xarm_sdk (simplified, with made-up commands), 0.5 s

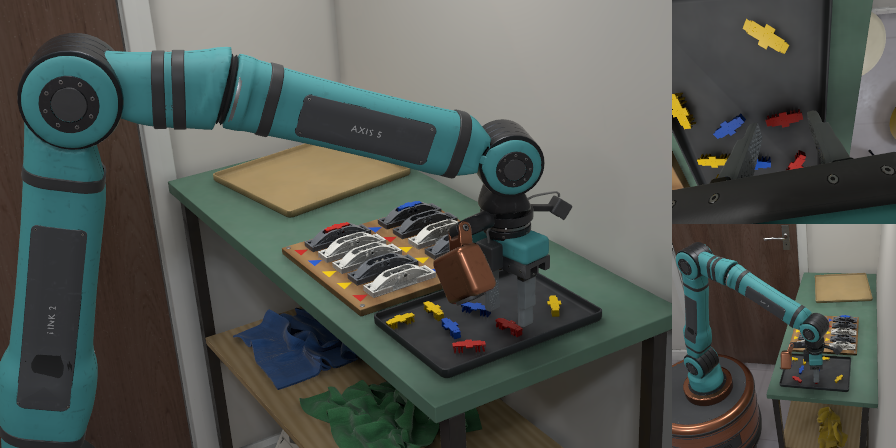R 690 -215 40, 0 0 -100, 20 -98 0, 53. Camera -30 -1305 761, 36 84 -40, 90 -43 -9
arm.set_servo_cartesian([690.4, -214.8, 39.7, -179.7, 0.0, 11.4])
arm.set_gripper_position(408)

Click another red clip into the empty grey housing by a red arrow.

arm.set_servo_cartesian([690.5, -214.9, 25.7, -179.7, 0.0, 11.4])
